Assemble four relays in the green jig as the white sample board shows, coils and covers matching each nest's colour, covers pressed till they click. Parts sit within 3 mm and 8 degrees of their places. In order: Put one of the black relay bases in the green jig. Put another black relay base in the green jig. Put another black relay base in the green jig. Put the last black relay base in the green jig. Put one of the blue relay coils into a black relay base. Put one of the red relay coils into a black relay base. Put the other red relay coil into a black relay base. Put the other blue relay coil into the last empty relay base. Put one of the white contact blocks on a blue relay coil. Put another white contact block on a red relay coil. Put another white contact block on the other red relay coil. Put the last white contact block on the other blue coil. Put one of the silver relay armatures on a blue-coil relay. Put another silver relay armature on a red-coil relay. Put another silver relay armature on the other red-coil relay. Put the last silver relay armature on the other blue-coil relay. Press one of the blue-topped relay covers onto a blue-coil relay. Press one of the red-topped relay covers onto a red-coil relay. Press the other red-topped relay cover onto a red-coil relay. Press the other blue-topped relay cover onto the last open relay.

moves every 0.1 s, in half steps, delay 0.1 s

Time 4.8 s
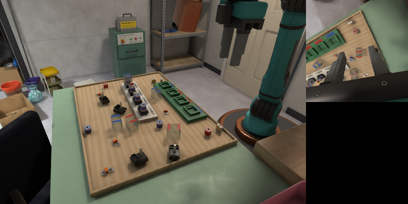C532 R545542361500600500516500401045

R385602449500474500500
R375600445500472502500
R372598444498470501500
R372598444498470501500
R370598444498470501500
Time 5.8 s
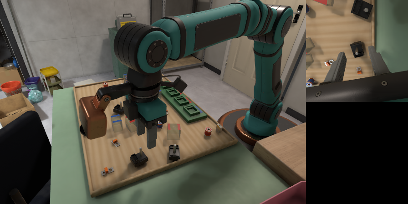C532 R494585338501600501553500415045

R486512497
hold
hold
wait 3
R503492503
hold
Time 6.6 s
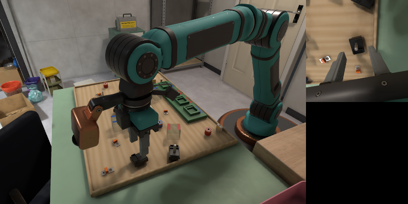C532 R491588336500600500555500416045

hold
hold
hold
R500514502
R498534501
R498548501
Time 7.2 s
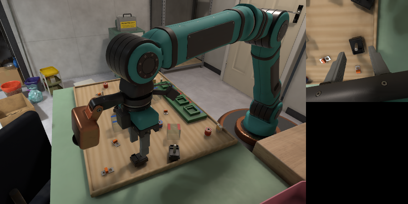C532 R491589337500600500555500416045

R500550502
R501540502
R501526502
R501512502
hold
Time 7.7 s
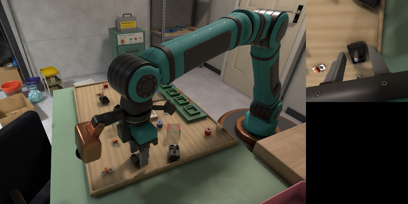C532 R490599336500600500555500416045

hold
hold
R502496500498500500480
hold
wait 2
R501498502
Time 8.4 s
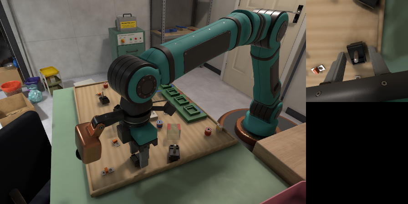C532 R490599336500600500555500416045

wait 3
R501498502500500500494
hold
hold
R503480503
R505458505500504500500
R516426520500516500500
R530408538500532500500
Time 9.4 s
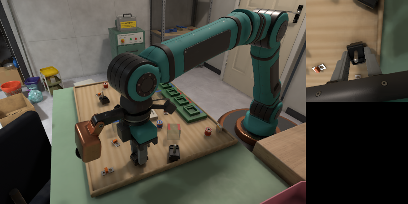C532 R491597337501600500554500416029

R554420567500556500500
R573446590500580500500
R589472608502596500500
R597488618502604500500
R598496622502608500500
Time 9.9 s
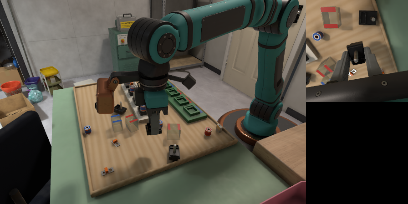C532 R502583351500600499511499401029

R597498624500610500500
R600498623500610500500
R598502621500608498500
R589518608502598499500
R574534594502582499500
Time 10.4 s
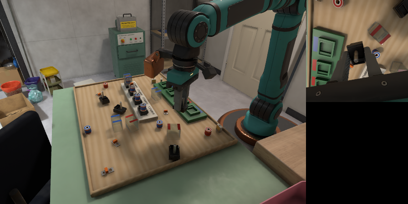C532 R524583377500600499434499425029

R552542564502558499500
R531538541500534500500
R514524518500516500500
R506510508
hold
